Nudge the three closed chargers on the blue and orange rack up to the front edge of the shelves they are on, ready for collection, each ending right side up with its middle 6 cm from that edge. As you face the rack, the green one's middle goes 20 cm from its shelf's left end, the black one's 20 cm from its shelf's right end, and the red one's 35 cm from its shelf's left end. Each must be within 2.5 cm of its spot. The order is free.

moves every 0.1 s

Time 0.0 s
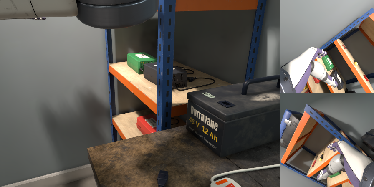C521 R471462424495500600600497505096t515488623i521606624m504606625r487607622l472604602e495489313 L394500513598510483484486402096t515512623i521394624m504394625r487393622l472396602e343565457

Lt504500500i500501500m500501500r500501500l500501500
Lt523486500i500503501m500517500r500513501l501513506
Lt528472499i500517503m500526500r500526503l498517507
Lt522458498i501526504m499520502r498526502l498523507
Lt511448491i501526502m499515503r499523500l498517504
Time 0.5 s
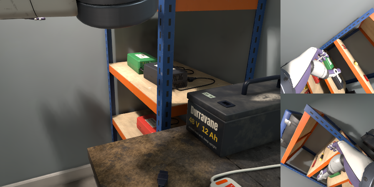C521 R471462424495500600600497505096t515488623i521606624m504606625r487607622l472604602e495489313 L394500513598510483484486402047t543478623i522415628m503417627r486419624l470417610e343565457

Lt501445479i501523500m499514502r500521498l501513501
Lt495449467i499521498m500517500r501519498l502508499
Lt493466470i499519497m501518498l502506499
Li499512498m501515497l501505499
hold
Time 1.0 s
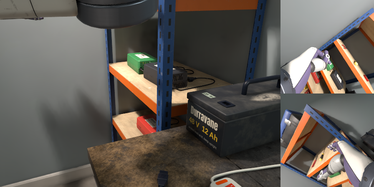C521 R471462424495500600600497505096t515488623i521606624m504606625r487607622l472604602e495489313 L394500513598510483484486402000t539419589i521443626m504442626r487441622l472430610e343565457

Lt498498497
hold
Lt501499497
Lt510498494
Lt513496490 B500500498
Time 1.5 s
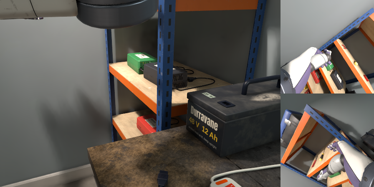C521 R471462424495500600600497505096t515488623i521606624m504606625r487607622l472604602e495489313 L394500513598510483484486402000t544416583i521445626m504444625r487441622l472431610e343565457

Lt511496489 B500503489
Lt507496489 B500506473
Lt504496491 B500510456
Lt503497494 B500513443
B499515438
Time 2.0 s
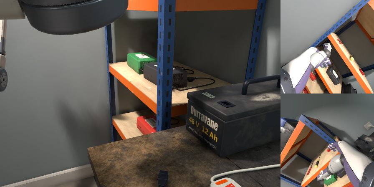C521 R476462415507500600600497493096t515488623i521606624m504606625r487607622l472604602e486489302 L411500513595510471472486405000t554410569i521445626m504444625r487441622l472431610e354565463

B499514438
B499512446
B498509459
B498505476
hold
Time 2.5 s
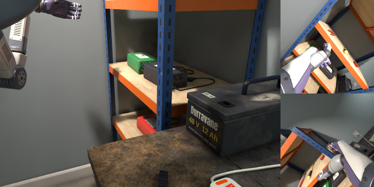C521 R481462400525500597597497475096t515488623i521606624m504606625r487607622l472604602e471489287 L434500508588510454456486411000t555410568i521445626m504444625r487441622l472431610e369565470

hold
hold
hold
hold
hold
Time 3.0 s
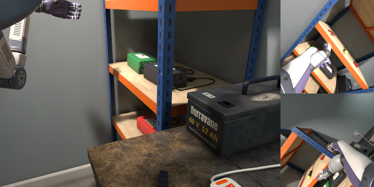C521 R481462400525500597597497475096t515488623i521606624m504606625r487607622l472604602e471489287 L434500508588510454456486411000t555410568i521445626m504444625r487441622l472431610e369565469

L507507504504500501500
L515515508508501503500
L523523511512502504500
L528527514516502505500
L534532517518502506500
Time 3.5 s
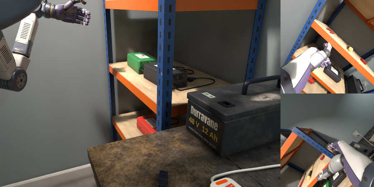C521 R481462400525500597597497475096t515488623i521606624m504606625r487607622l472604602e471489287 L442508512587522455454498411000t555410568i521445626m504444625r487441622l472431610e370566468

L537534518519502506500
L539535520519502506500
L541535520519502506500
L543534521519502506500
L544533521519501506500
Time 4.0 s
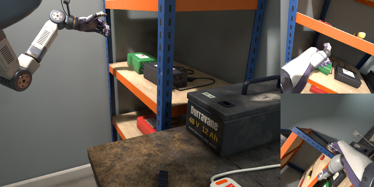C521 R481462400525500597597497475096t515488623i521606624m504606625r487607622l472604602e471489287 L464528523581546463449524418000t555409568i521445626m504444625r487441622l472431610e374565469

L546530522519501506500
L547527523519502506500
L549525524519502506500
L549523524519502505500e529488515
L550521524519501505500
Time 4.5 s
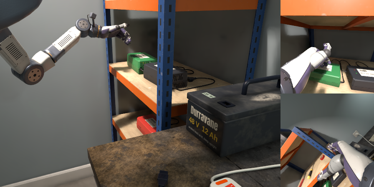C521 R481462400525500597597497475096t515488623i521606624m504606625r487607622l472604602e471489287 L488542535574564478442543431000t555409568i521445626m504444625r487441622l472431610e385560477

L551519524519501506500
L550518523519501506500
L547517523519502506500
L543515521519502506500
L539512519519502505500
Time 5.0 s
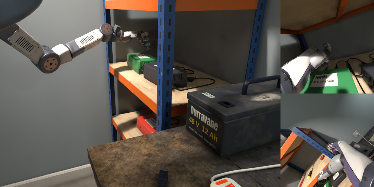C521 R481462400525500597597497475096t515488623i521606624m504606625r487607622l472604602e471489287 L511551546566575498434556450000t555409568i521445626m504444625r487441622l472431610e401550484

L533510515516501504500
L525507512511500503500
L514503507506500502500
hold
hold
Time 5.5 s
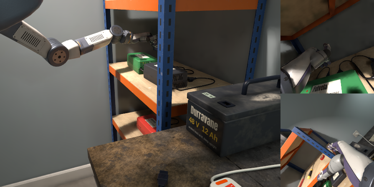C521 R481462400525500597597497475096t515488623i521606624m504606625r487607622l472604602e471489287 L519554551563577508431560459000t555409568i521445626m504444625r487441622l472431610e411543486

hold
hold
L501510499
L501521499
L500530499
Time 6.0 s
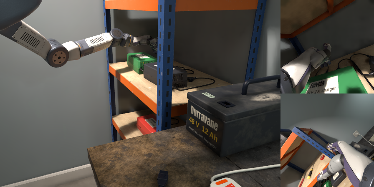C521 R481462400525500597597497475096t515488623i521606624m504606625r487607622l472604602e471489287 L520558550563577508432560458000t555409568i521445626m504444625r487441622l472431610e411544485

L498530499
L491523496
L482513494
L473505491500499500500
L467502489500497501500l499501499
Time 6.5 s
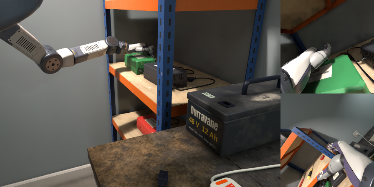C521 R481462400525500597597497475096t515488623i521606624m504606625r487607622l472604602e471489287 L512567548563577509432560458000t555409568i521443626m504444625r487441622l472431610e405550483

L466501489499496501500i500503498l500503499
L468501490499497501500i500504498l500503498e470519488
L476501492499498500500i500504497l500501499e479514489
L483501494500498500500i500503498l499499501
L490500497i499502500l500498501
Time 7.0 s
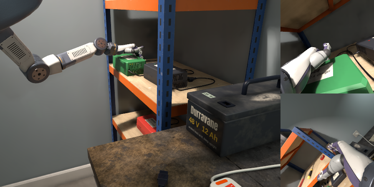C521 R481462400525500597597497475096t515488623i521606624m504606625r487607622l472604602e471489287 L499567544562578511434559454000t555409568i521446623m504444625r487441622l471432609e391558478

Li499501501l501499501
Li499502501
Li500501501
Li500501501
Li501500500
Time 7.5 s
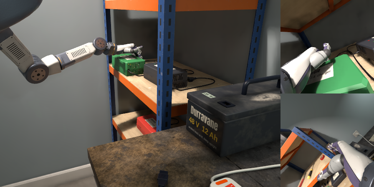C521 R481462400525500597597497475096t515488623i521606624m504606625r487607622l472604602e471489287 L499567544562578511434559454000t555409568i521443627m504444625r487441622l473432609e390559478

Li501502499
Li501501498
hold
L500500499i500501498
hold
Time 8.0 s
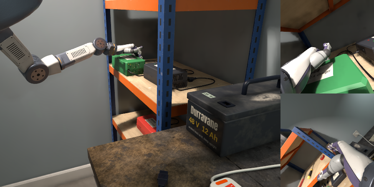C521 R481462400525500597597497475096t515488623i521606624m504606625r487607622l472604602e471489287 L499567544562578511434559454000t555409568i522445624m504444625r487441622l473432609e390559477

Li499500500
L500497500i499499502
L502490501i499500501
L505480501i500500501
L510470496
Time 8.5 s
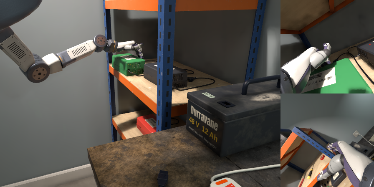C521 R481462400525500597597497475096t515488623i521606624m504606625r487607622l472604602e471489287 L500562544562578511434559454000t555409568i521444626m504444625r487441622l473432609e391558478

L517467489500499500500
L526472479
L533482469500499500500
L536492463500499500500
L538499459500499500500
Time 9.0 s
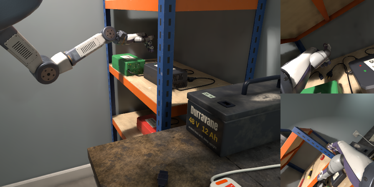C521 R481462400525500597597497475096t515488623i521606624m504606625r487607622l472604602e471489287 L514552530562578512435559453000t555409568i521444626m504444625r487441622l473432609e403558473

L537502459500499500500
L537503458
L537503458500499500500
L537503459e531499463
L535503462500499499500e527497468
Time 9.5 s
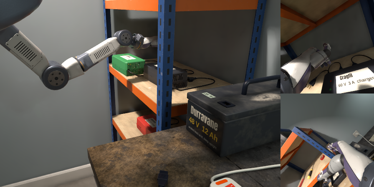C521 R481462400525500597597497475096t515488623i521606624m504606625r487607622l472604602e471489287 L533553510561578513435559452000t555409568i521444626m504444625r487441622l473432609e418560457

L530502467501499499500e518496481
L522502475e509496494
L515501483500499500500e504497500
L507501492e502498502
hold
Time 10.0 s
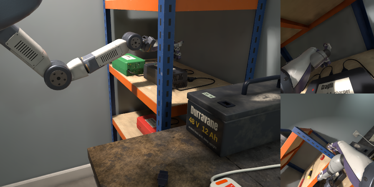C521 R481462400525500597597497475096t515488623i521606624m504606625r487607622l472604602e471489287 L541554500562577514436560451000t555409568i521444626m504444625r487441622l473432609e423558452

L500500500
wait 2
L500506500e497501503
L500514500e493502508
L500524500e491504507
L500528499
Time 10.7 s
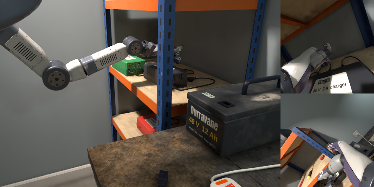C521 R481462400525500597597497475096t515488623i521606624m504606625r487607622l472604602e471489287 L541561500561578514436560451000t555409568i521444626m504444625r487441622l473432609e421559454

L497526497
L492519494
L486512489500501500500
L482505481e478512498
L480501475500502501500i500502499l499500500e476513499
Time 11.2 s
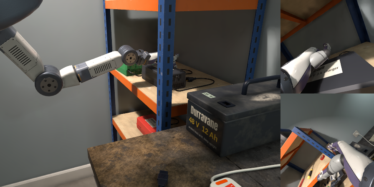C521 R481462400525500597597497475096t515488623i521606624m504606625r487607622l472604602e471489287 L537567496562577514436560452000t555409568i521442626m504444625r487441622l472431609e415563452

L479501472500502501500i500504498l500501499
L481501473499503501500i500506497l500502499e479512493
L483500475i500505497l500503499e479508499
L486499480500502501500e482505503
L489499485i500499501l500502500e487505500
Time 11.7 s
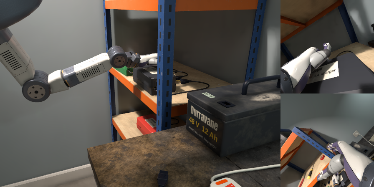C521 R481462400525500597597497475096t515488623i521606624m504606625r487607622l472604602e471489287 L527568482561579511433558454000t555409568i521448623m504444625r487441622l472433608e404568451

L493500491i500496503l500500501e493503498
L497500495i500495503l499499501e496502498
Li500496502l499497501e499500499
hold
Li500501499l499498500
L500498500l499501500
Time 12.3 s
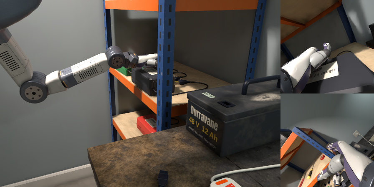C521 R481462400525500597597497475096t515488623i521606624m504606625r487607622l472604602e471489287 L525568481561579511433558454000t555409568i521443626m504444625r487441622l471430609e402569450

L502490501l501501500
L503479502l502501500
L503467503
L500463503
L487469505499501501500
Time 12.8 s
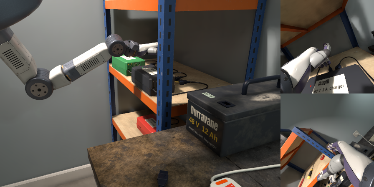C521 R481462400525500597597497475096t515488623i521606624m504606625r487607622l472604602e471489287 L526555482561579511433558454000t555409568i521444625m504444625r487441622l472431609e406567453

L471480506
L456493507
L447501508
L444504508
L444505508500500501500
